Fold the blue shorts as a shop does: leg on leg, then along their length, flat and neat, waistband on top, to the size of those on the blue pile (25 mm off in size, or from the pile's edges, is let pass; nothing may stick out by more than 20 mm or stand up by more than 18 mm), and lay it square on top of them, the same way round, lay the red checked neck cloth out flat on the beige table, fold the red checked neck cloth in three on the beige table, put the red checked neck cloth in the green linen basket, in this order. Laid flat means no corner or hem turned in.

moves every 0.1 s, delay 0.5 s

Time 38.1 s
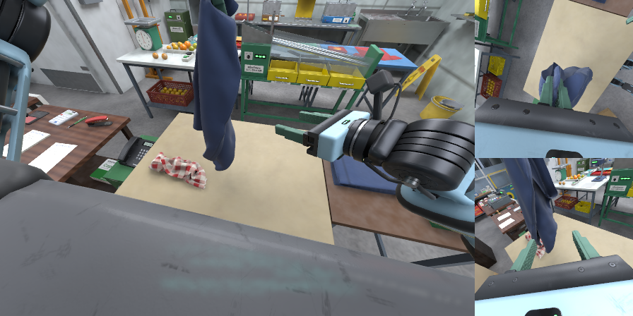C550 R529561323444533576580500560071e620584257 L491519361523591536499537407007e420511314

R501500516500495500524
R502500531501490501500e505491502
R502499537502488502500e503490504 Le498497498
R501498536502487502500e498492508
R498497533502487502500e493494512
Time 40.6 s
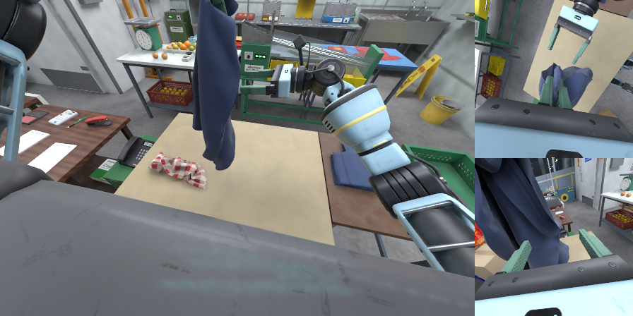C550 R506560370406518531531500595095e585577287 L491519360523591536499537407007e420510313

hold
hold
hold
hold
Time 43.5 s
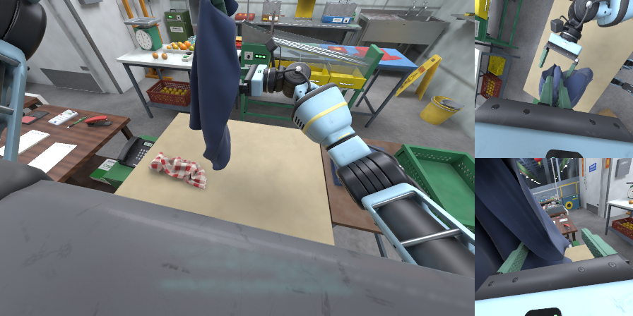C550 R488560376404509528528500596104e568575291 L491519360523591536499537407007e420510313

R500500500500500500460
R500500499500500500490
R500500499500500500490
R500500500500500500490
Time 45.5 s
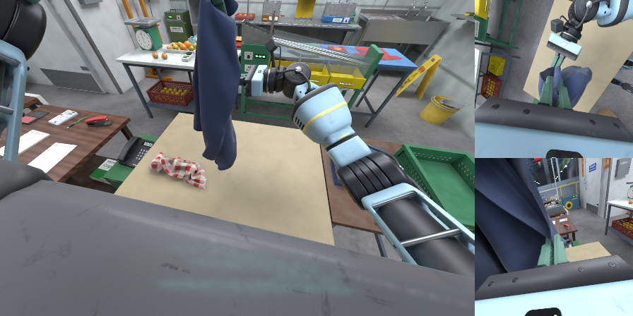C550 R488560376404509528528500596004e568575291 L491519360523591536499537407007e420510313

hold
hold
hold
hold
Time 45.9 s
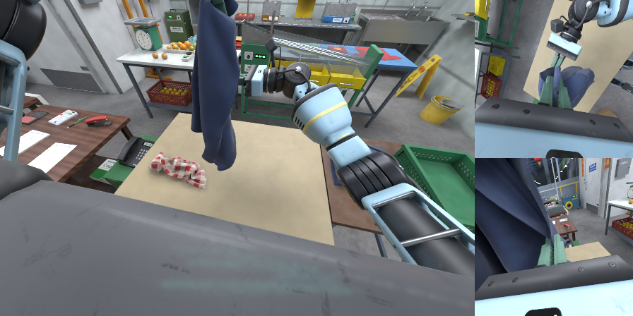C550 R488560376404509528528500596004e568575291 L491519360523591536499537407007e420510313

hold
hold
hold
hold
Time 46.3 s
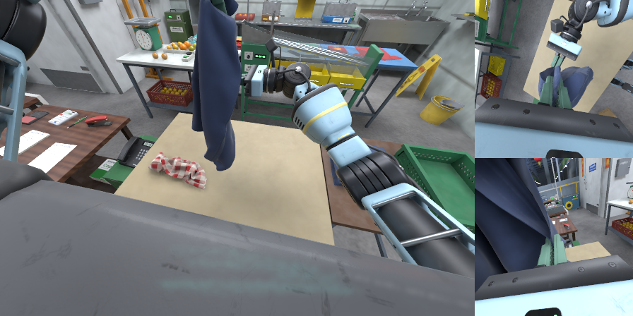C550 R488560376404509528528500596004e568575291 L491519360523591536499537407007e420510313

hold
hold
hold
hold
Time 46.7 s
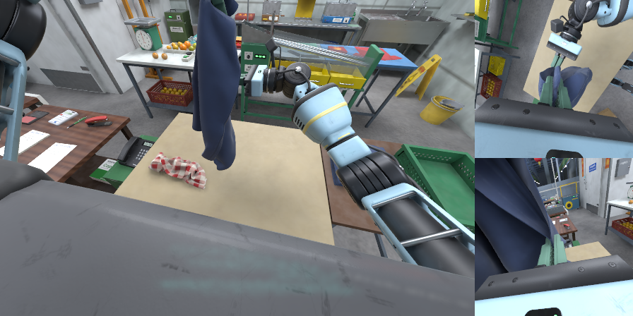C550 R488561376404509528528500596004e568575291 L491519360523591536499537407007e420510313

hold
hold
hold
hold
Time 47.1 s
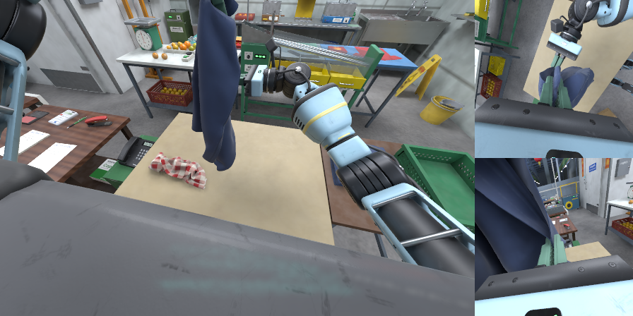C550 R488561376404509528528500596004e568575291 L491519360523591536499537407007e420510313

hold
hold
hold
hold
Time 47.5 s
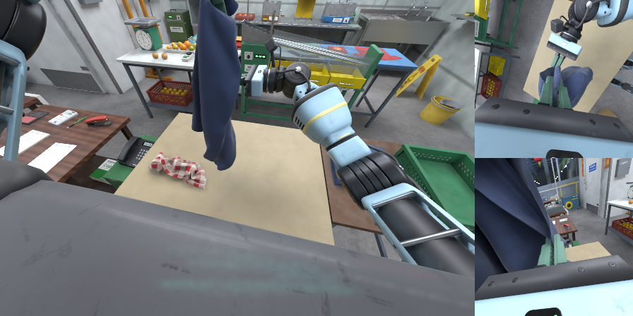C550 R488561376404509528528500596004e568575291 L491519360523591536499537407007e420510313

hold
hold
hold
hold
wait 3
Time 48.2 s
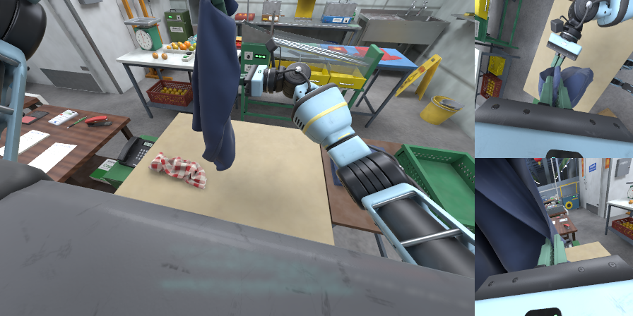C550 R488561376404509528528500596004e568575291 L491519360523591536499537407007e420510313

hold
R511499496499501498500 L499500500501506504500
R522499492498501495500 L498501500503512508500
R527498491498501494500 L498502499504515509500
R526496491498500493500 L498502499504515509500
R524495491498500493500 L496501500503515509500
R522494491498500494500 L497501500503515509500
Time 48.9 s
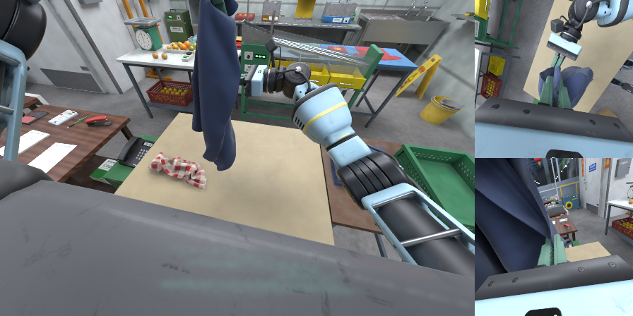C550 R489560375405510528528500596004e570575291 L491519361522591535495537407007e421510313

R522494491498501494500 L498501500504515509500
R522493491498501493500 L498501500504514509500
R521491491498500493500 L497501500504514509500
R519490491498500494500 L497501500504515510500
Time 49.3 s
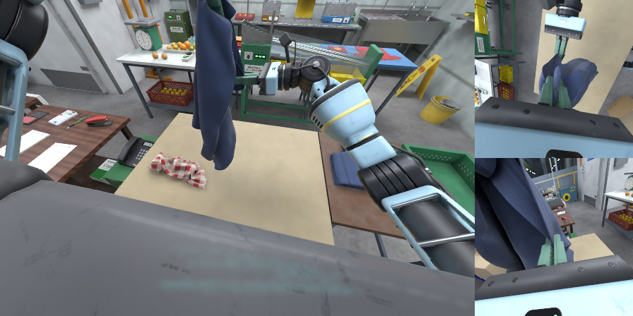C550 R501559371406520529529500596004e581573289 L490520361519591536470540413007e421510313

R518491491498501494500 L497501500504515510500
R517491491498501493500 L497501500503514509500e499497498
R517490491498500493500 L497501500503514509500
R515489491499500493500 L497500500504515509500
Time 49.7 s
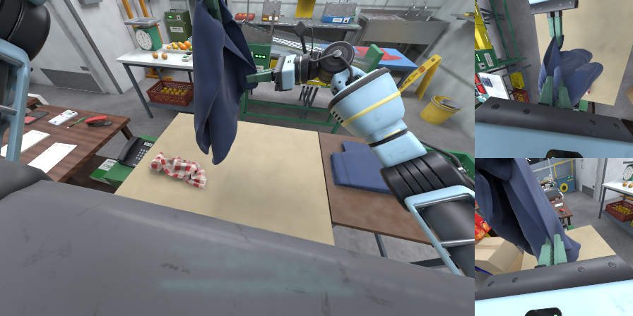C550 R510556367409530529530500595004e589569288 L489521361515591538447540425007e421511313

R514489491500501491500 L497501501503515509500
R514489492501503489500 L497501501502515508500
R514487491502503487500 L498501500502516507500
R514486491502503487500 L498501500502516507500
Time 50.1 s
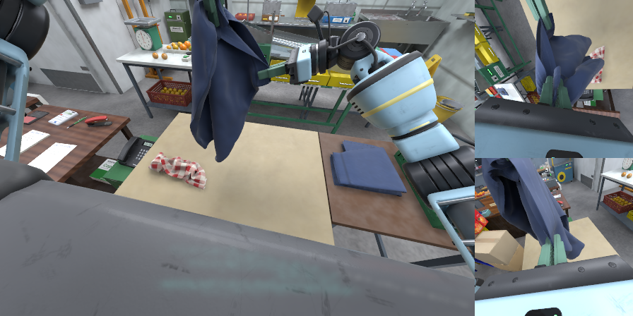C550 R517551364413539529531501595004e596563286 L488522361511591540427535440007e421510313

R513483491502503487500 L497501500502515507500
R513482491502503487500 L498501500502515507500
R511481490502502487500 L498501500502516507500
R511479490502503487500 L498501500502516508500
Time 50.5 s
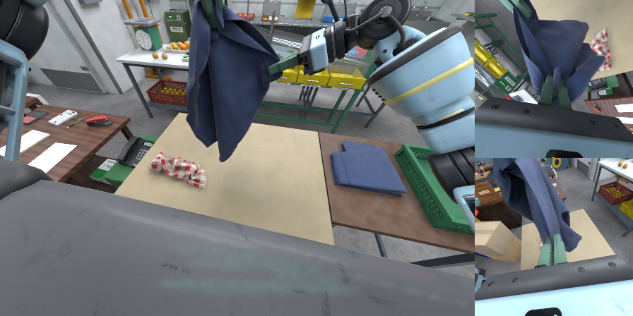C550 R523546360421552532534495594004e600555285 L487523361510591541412527461007e420511313

R510478490502503487500 L498501500502516508500e497498498
R509477490502503486500 L498501500502516507500
R508476490501503487500 L498501500501515507500
R507477491502503488500 L498502501501514507500
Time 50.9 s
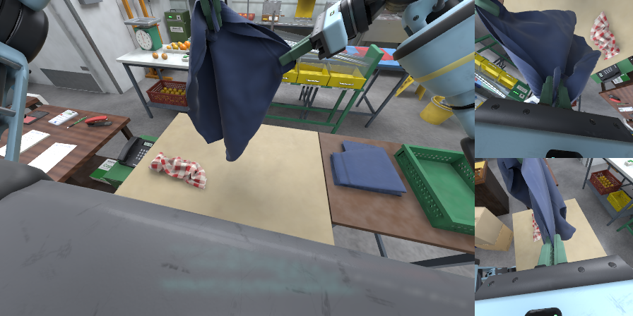C550 R528539356434565536536485592004e603544284 L486524361510591541403518483007e419512313

R505485494501502492500 L499501501501509504500
hold
hold
hold
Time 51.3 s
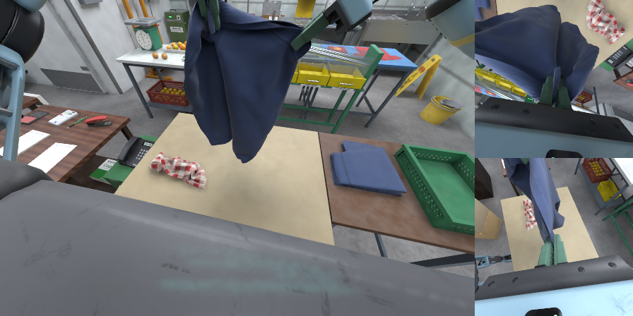C550 R532529352449576541536476590004e601532283 L485524361510591541401508507007e418512313

hold
hold
hold
hold
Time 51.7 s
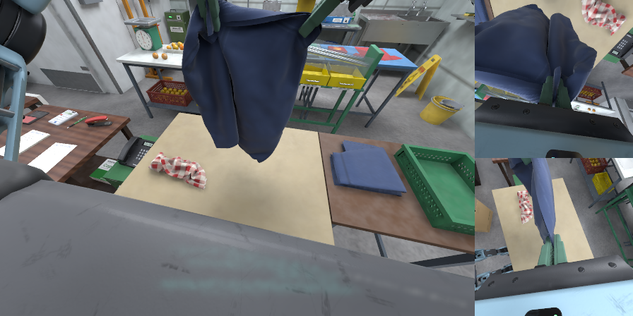C550 R534525350456579542536473589004e600527282 L485525361510591541401504516007e418512313

hold
hold
hold
hold
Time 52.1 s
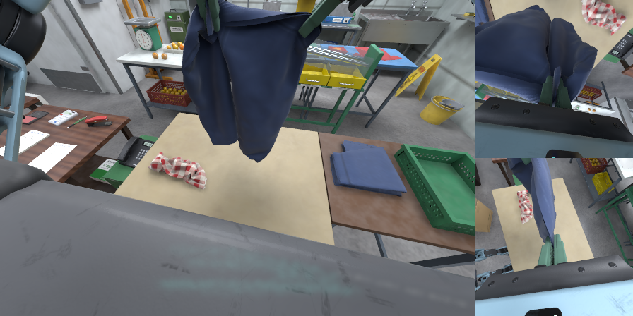C550 R534525350456579542536473589004e600527282 L485525361510591541401504516007e418512313

hold
hold
hold
hold
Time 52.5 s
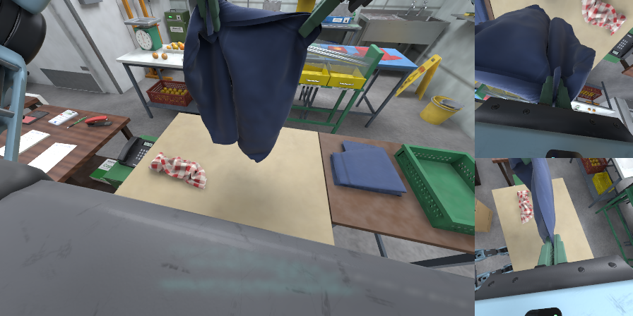C550 R534525350456579542536473589004e600527282 L485525361510591541401504516007e418512313

hold
hold
hold
hold
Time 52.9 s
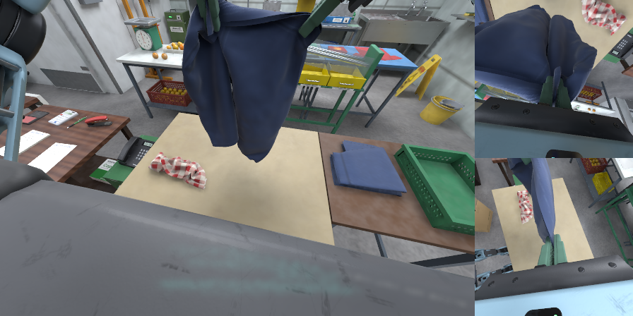C550 R534525350456579542536473589004e600527282 L485525361510591541401504516007e418512313

hold
hold
hold
hold
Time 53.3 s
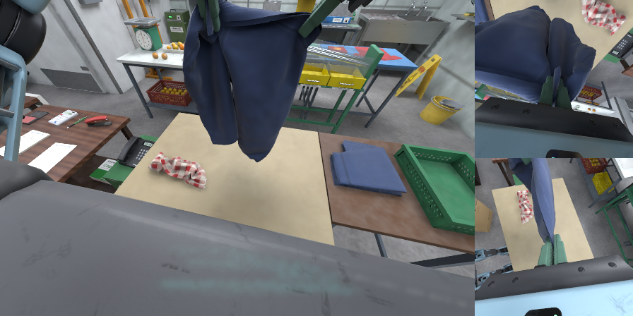C550 R534525350456579542536473589004e600527282 L485525361510591541401504516007e418512313

hold
hold
hold
hold
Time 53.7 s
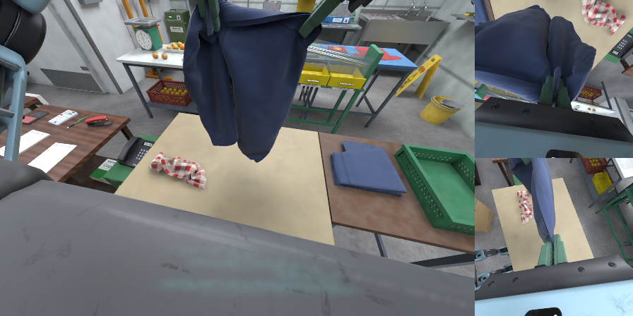C550 R534525350456579542536473589004e600527282 L485525361510591541401504516007e418512313

hold
hold
hold
hold
hold
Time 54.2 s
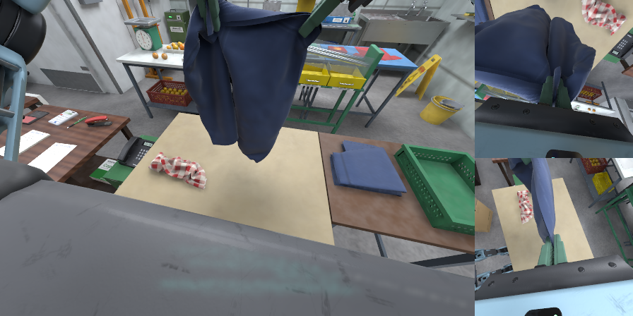C550 R534525350456579542536473589004e600527282 L485525361510591541401504516007e418512313

hold
hold
hold
hold
L499500500500500500540
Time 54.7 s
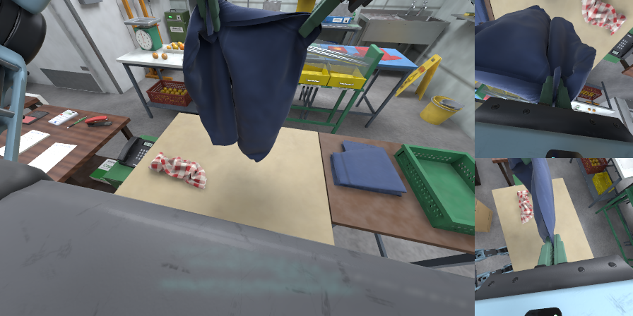C550 R534525350456579542536473589004e600527282 L485525361510591541401504516007e418512313

L499500500500500500540
L499500500500499500540
L500500500500499500540
L500500500500500500537
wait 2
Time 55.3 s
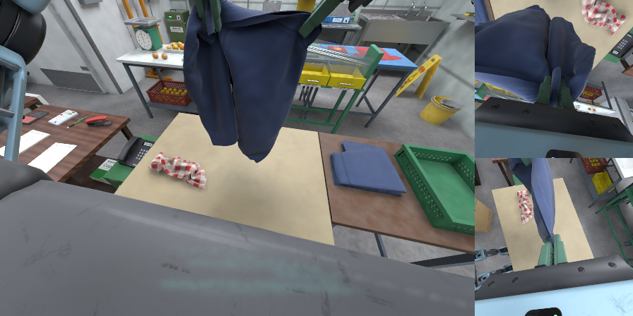C550 R534525350456579542536473589004e600527282 L485525362510591541401504516028e418512313

hold
hold
hold
R500498502504498497500 L492497493501500500500
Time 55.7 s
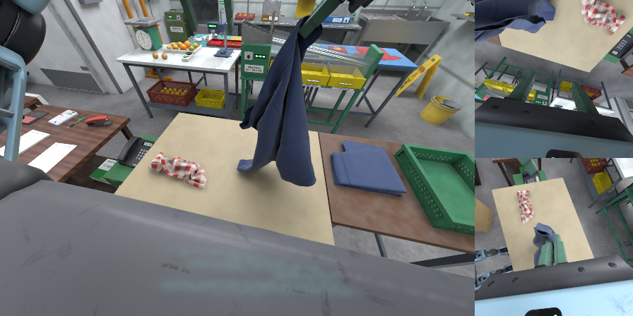C550 R534525350456579542536473589004e600527282 L485525362510591541401504516080e418512313

R500497504507497493500 L485495487502500500500
R500496504508496491500 L483496487502502500500
R501497503507494490500 L486500491502503500500
R503498503506493490500 L489503494502504500500
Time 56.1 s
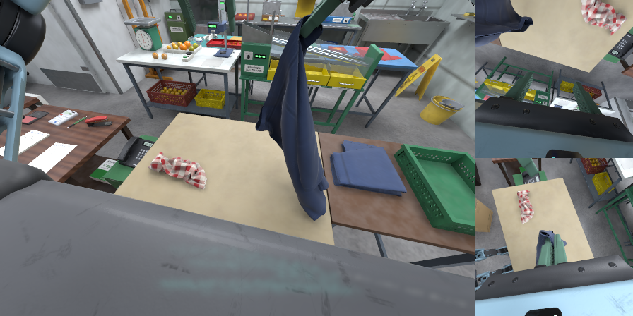C550 R534525350456579542536473589004e600527282 L485525362510591541401504516080e418512313

R504498503506493490500 L491504495502504500500
R503497503506494491500 L491505495501504500500
R501497502506494491500 L490505495501504500500
R501498502506493490500 L490506496502504500500
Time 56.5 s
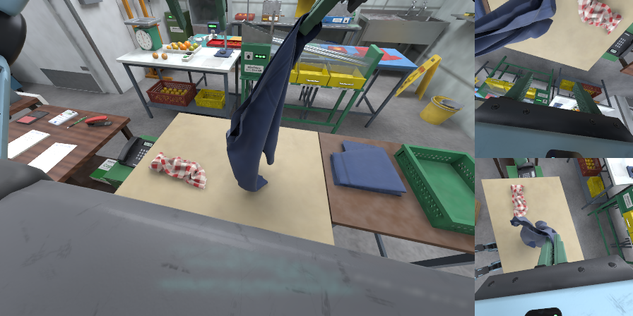C550 R534524352462580547526460588004e599525282 L479524357511589543402504518080e410513312

R502499502506493490500 L491507497502504500500
R503498502506493490500 L492508498502504500500
R503498502506493490500 L493508498502504499500
R502498501506493490500 L493509498502504499500
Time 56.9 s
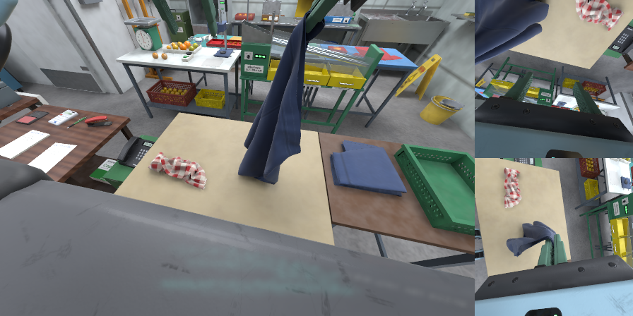C550 R535523353469580551511450586004e598522282 L475526355514588545403503524080e404516310

R501498501506493490500 L492510497502504500500e486506494
R502498502506493491500 L493510498502504500500
R502498502506494491500 L494510498502504500500
R503498502506494490500 L496512498502504500500
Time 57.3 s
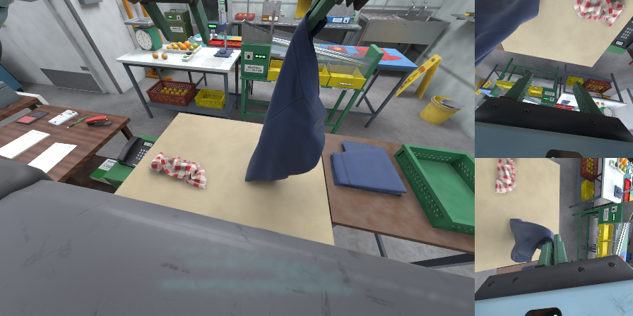C550 R536523354476580555493442581004e597521281 L471529354517587547405503530080e398519308

R502498502506493490500 L496511498502504500500
R502498502506493490500 L496511498502504499500
R501498502506493490500 L496512497502504500500
R501497502506493490500 L497512497502504500500
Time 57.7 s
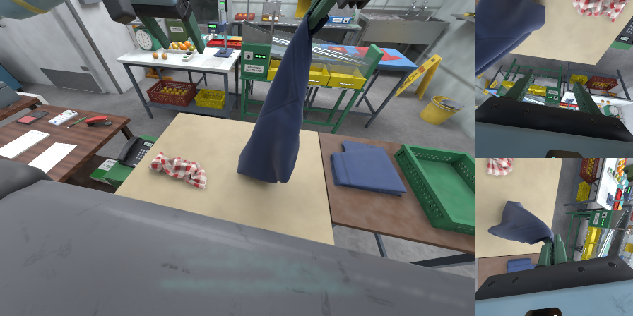C550 R537522355482578560477438575004e598520281 L468533353520585549407502536080e392522306

R501497502506493490500 L498513497502504500500
R502497503506493490500 L498513497502504499500
R502497503506494490500 L499513496502505499500
R502497502505495490500 L500513496503505498500
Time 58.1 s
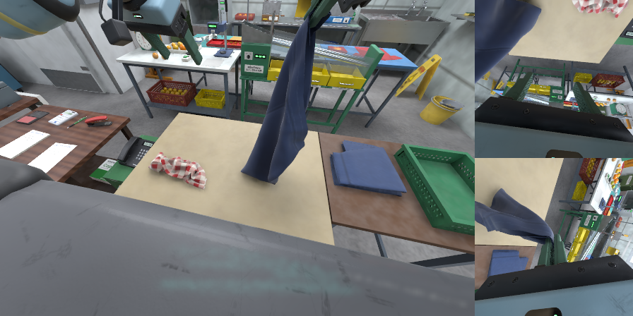C550 R538522356487575565460436566004e598518280 L466538352523583550409501541080e388526305

R501497502504495489500 L502513496503506497500
R501497502503495488500 L504515495503506497500
R502497503503495488500 L505516495504506497500
R502497503503496488500 L507518495504507497500
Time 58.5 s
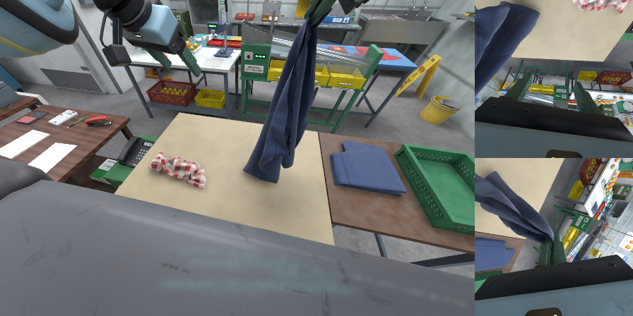C550 R538521357491571570444439556004e598518279 L466544351527582551412500547080e384530303

R502496503503496487500 L509519494504507496500
R501496502503495487500 L510519493504507496500
R502496502504495488500 L511521493504506497500e493508495
R502496502504496488500 L513522494504506497500
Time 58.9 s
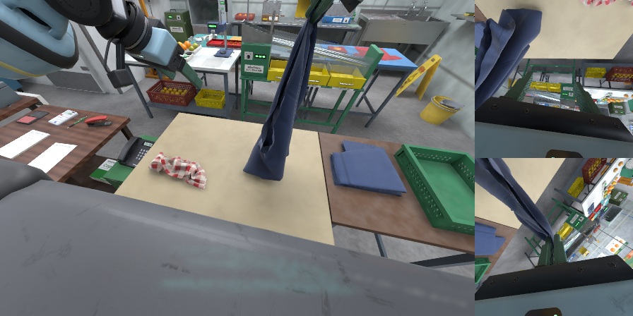C550 R539520358498569573430447548004e597515279 L467550349535578553416501554080e380535300

R502497503503496488500 L514523494504506496500
R501495503503496488500 L515523493504507496500
R501496503503496488500 L516524492504507497500
R502495503503495487500 L517526492504507497500
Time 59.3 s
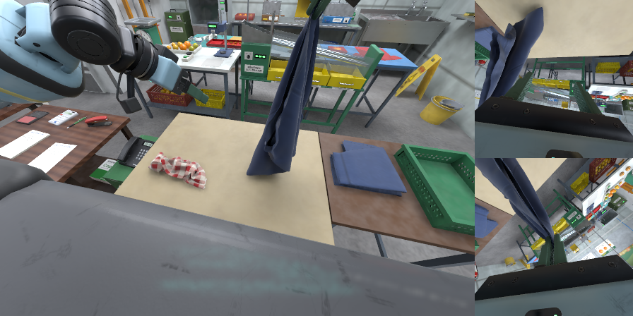C550 R540518359505565576418459541004e596513279 L471559346544572553422501562080e376540297

R502495503503495488500 L518526491504507496500
R501496503503495488500 L519526492503506496500
R501496503503496488500 L520527492503506497500
R501495503503496488500 L520527492504506497500
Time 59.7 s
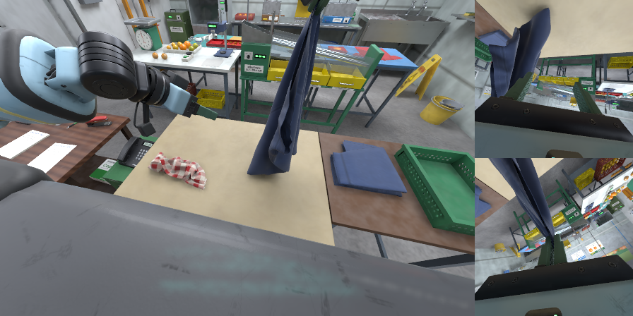C550 R541517361512560579410473534004e594511278 L478568343552567553428501570080e375545297

R501495503503496488500 L519525492504506496500
R501497501502497492500 L512516494
L504506497501502499500
hold
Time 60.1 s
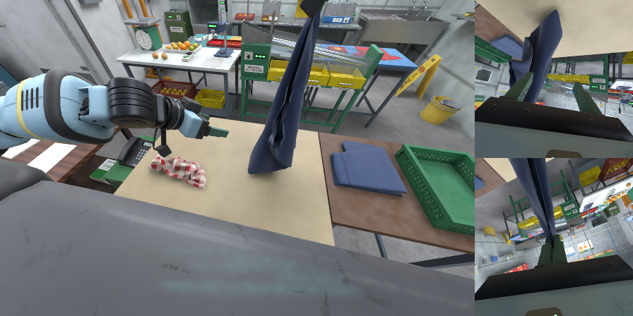C550 R541515362517554582404489527004e593509277 L486580340560561551435501576080e377552299

hold
hold
hold
hold
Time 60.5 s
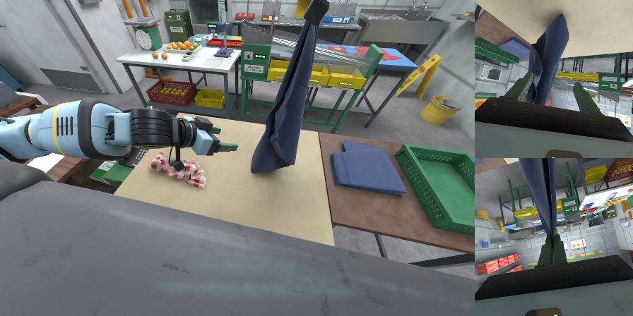C550 R542514363519550584403500522004e593508277 L491587337566557549440500580080e379557300

R500499500
hold
hold
hold
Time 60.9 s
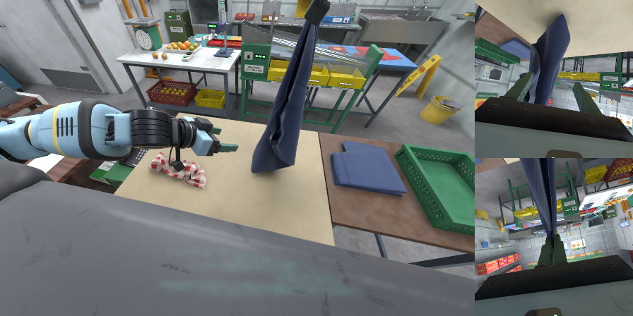C550 R542514363519550584403500522004e593508277 L491587337566557549440500580080e379557300

hold
hold
hold
hold
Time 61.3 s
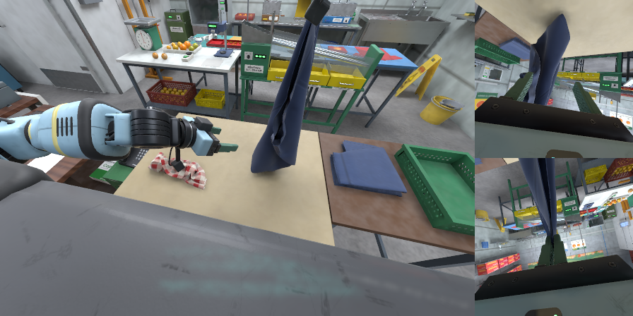C550 R542514363519550584403500523004e593508277 L491587337566557549440500580080e379557300

hold
hold
hold
hold
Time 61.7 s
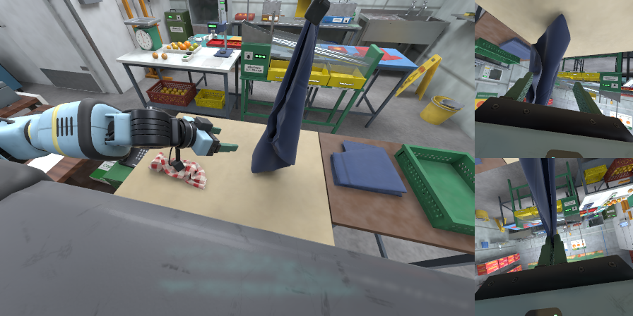C550 R542514363519550584403500522004e593508277 L491587337566557549440500580080e379557300

hold
hold
hold
hold
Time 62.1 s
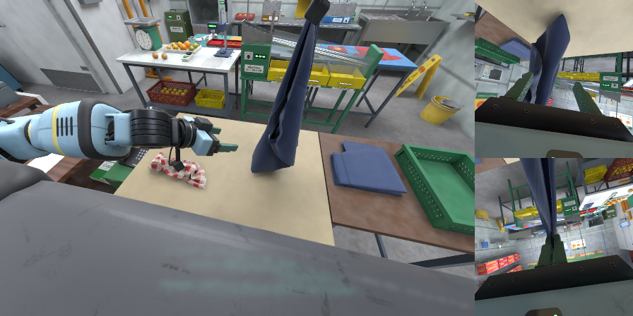C550 R542514363519550584403500522004e593508277 L491587337566557549440500580080e379557300

hold
hold
hold
hold
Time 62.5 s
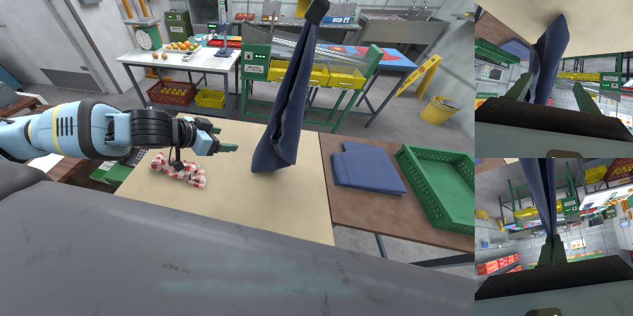C550 R542514363519550584403500522004e593508277 L491587337566557549440500580080e379557300

hold
hold
hold
hold
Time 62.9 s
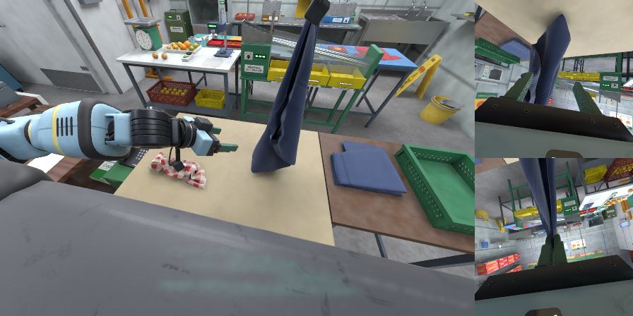C550 R542514363519550584403500522004e593508277 L491587337566557549440500580080e379557300

hold
hold
hold
hold
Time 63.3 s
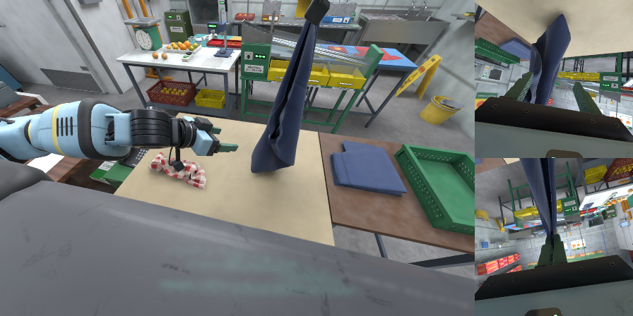C550 R542514363519550584403500522004e593508277 L491587337566557549440500580080e379557300

hold
hold
hold
hold
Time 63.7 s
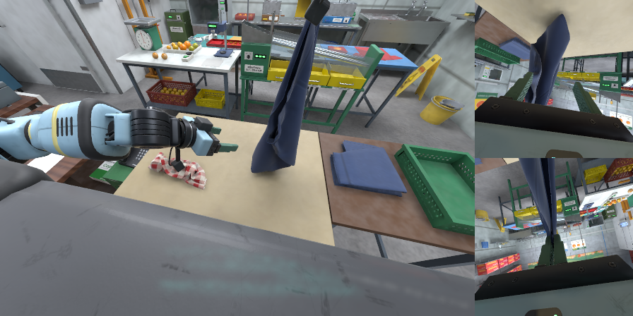C550 R542514363519550584403500522004e593508277 L491587337566557549440500580080e379557300

hold
hold
hold
hold
